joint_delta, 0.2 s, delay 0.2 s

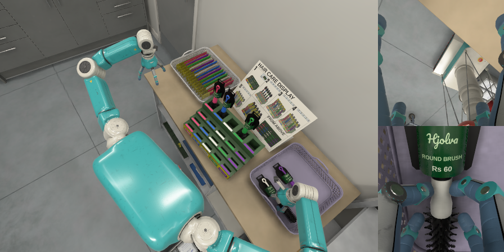R joints 91 93 -93 106 102 -75 87, 432 -445 33, 0 0 -100, 54 -84 0, 41, tips 0 -18 123, 19 0 123, 0 37 123, -36 0 123. L joints 78 96 -48 101 -71 108 12, 401 457 201, 0 -1 -100, 96 -30 1, 126, tips 0 73 123, 73 0 123, 0 -73 123, -73 0 123. Torso joints 323. Base. Camera 23 -188 981, 34 31 -89, 72 -69 4

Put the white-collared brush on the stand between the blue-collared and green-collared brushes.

R546516546484537409396482t500512494i483500491m500481494r519500494 B500500500
